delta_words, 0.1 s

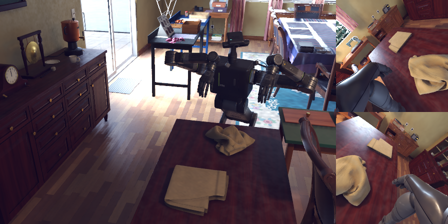R 255 768 1860, 0 100 0, -48 0 -88, 96, tips 15 -12 123, 21 106 124, 4 106 125, -13 107 122, -28 104 102. L 553 729 1698, 1 100 1, 50 -1 87, 95, tips 15 7 124, 21 -102 125, 4 -105 125, -12 -103 122, -28 -103 103. Base. Camera 1026, 0 44 90, 100 0 0

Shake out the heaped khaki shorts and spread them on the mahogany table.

R near 1 tipaway 0 L left 34 down 15 near 22 tipaway 1 cw 3 tipright 1 close 8t500499500i500503500m500503500r500502500l500500501
